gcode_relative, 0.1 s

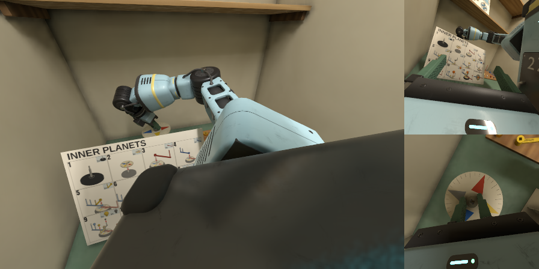R 450 -632 158, -20 -46 -87, -93 36 2, 26. L 290 -2 180, 15 -94 29, -98 -10 18, 110. Base. Head -80 37. Camera 119 -86 552, 14 -79 -60, -98 -18 0

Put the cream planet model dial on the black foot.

T1 G91 G1 X-0.1 Y-0.1 Z-9.3 A0.0 B0.0 C0.0 S1.0
